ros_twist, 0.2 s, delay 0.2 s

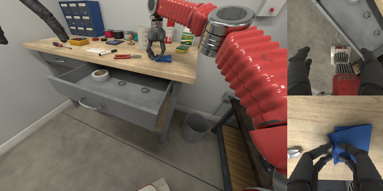R 721 -315 916, -2 -4 -100, -61 -79 4, 15, tips 19 -15 147, 18 16 147, -18 16 146, -18 -16 146. L 582 145 1072, 0 0 -100, 0 -100 0, 126, tips 18 74 147, 18 -74 147, -18 -74 147, -18 74 147. Camera 186 -30 1130, 70 -27 -66, -36 -93 0

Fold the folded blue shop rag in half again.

right_twist: {linear: {x: -0.001, y: 0.001, z: -0.003}, angular: {x: -0.01, y: 0.01, z: 0.00}}
right_gripper: {position: 0.000}
right_thumb: {thumb_x: 0.000, thumb_y: 0.042, thumb_z: -0.022}
right_index: {index_x: 0.000, index_y: -0.051, index_z: -0.039}
right_middle: {middle_x: 0.000, middle_y: -0.049, middle_z: -0.038}
right_ring: {ring_x: 0.000, ring_y: 0.050, ring_z: -0.042}
left_twist: {linear: {x: 0.000, y: 0.000, z: 0.000}, angular: {x: 0.00, y: 0.00, z: 0.00}}
left_gripper: {position: 0.126}
left_thumb: {thumb_x: 0.000, thumb_y: 0.000, thumb_z: 0.000}
left_index: {index_x: 0.000, index_y: 0.000, index_z: 0.000}
left_middle: {middle_x: 0.000, middle_y: 0.000, middle_z: 0.000}
left_ring: {ring_x: 0.000, ring_y: 0.000, ring_z: 0.000}
